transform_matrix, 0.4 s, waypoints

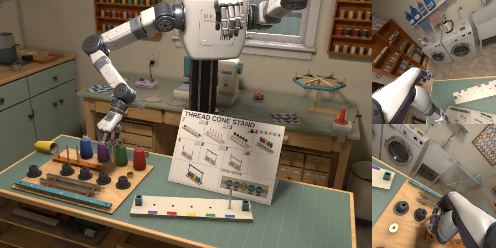R 370 -477 145, 5 -5 -100, 75 -66 7, 0, tips 18 35 106, 19 54 108, 7 44 67, -10 41 60, -21 40 54. L 558 -96 634, 0 0 -100, -100 0 0, 96, tips 15 12 123, 21 -106 124, 4 -106 125, -13 -107 122, -28 -104 102. Base. Camera 1739 -423 840, -90 16 -40, 17 99 2
right matrix: 0.665 0.745 0.046 0.370 0.747 -0.664 -0.046 -0.477 -0.004 0.065 -0.998 0.145; gripper: 0.000; thumb: 0.018 0.035 0.106; index: 0.019 0.054 0.108; middle: 0.007 0.044 0.067; ring: -0.010 0.041 0.060; little: -0.021 0.040 0.054
left matrix: 0.001 -1.000 -0.001 0.558 -1.000 -0.001 0.000 -0.096 0.000 0.001 -1.000 0.634; gripper: 0.096; thumb: 0.015 0.012 0.123; index: 0.021 -0.106 0.124; middle: 0.004 -0.106 0.125; ring: -0.013 -0.107 0.122; little: -0.028 -0.104 0.102
base: 0.000 0.000 0.000

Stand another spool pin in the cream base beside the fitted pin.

right matrix: 0.437 0.898 0.055 0.462 0.899 -0.436 -0.029 -0.363 -0.002 0.062 -0.998 0.154; thumb: 0.018 0.037 0.106; index: 0.019 0.052 0.107; ring: -0.010 0.041 0.059
left matrix: 0.001 -1.000 -0.001 0.558 -1.000 -0.001 -0.001 -0.096 0.001 0.001 -1.000 0.634
